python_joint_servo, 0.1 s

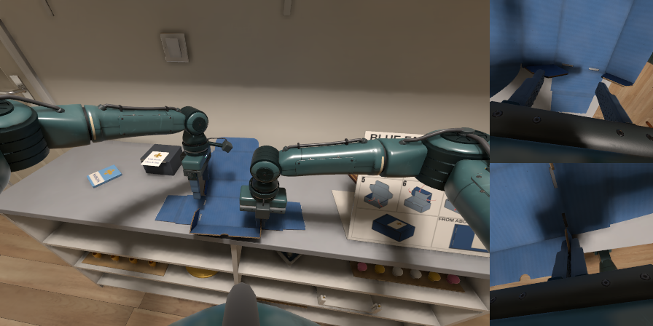R joints 89 24 -102 103 86 -78 85, 412 -50 43, 0 0 -100, -10 -100 0, 2. L joints 99 23 -112 77 107 -79 -47, 519 128 83, -10 2 -99, -99 11 10, 80. Torso joints 328. Base. Camera 114 -2 489, 79 -1 -62, -1 -100 0
right.servo_j([1.548, 0.413, -1.775, 1.799, 1.500, -1.367, 1.492])
right.gripper.move(0.002)
left.servo_j([1.736, 0.404, -1.952, 1.337, 1.867, -1.387, -0.823])
left.gripper.move(0.080)
torso.move(0.328)
base.move(0.000, 0.000, 0.000)

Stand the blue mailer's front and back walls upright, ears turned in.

right.servo_j([1.478, 0.348, -1.713, 1.469, 1.792, -1.496, 1.210])
right.gripper.move(0.000)
left.servo_j([1.758, 0.438, -1.982, 1.436, 1.867, -1.357, -0.770])
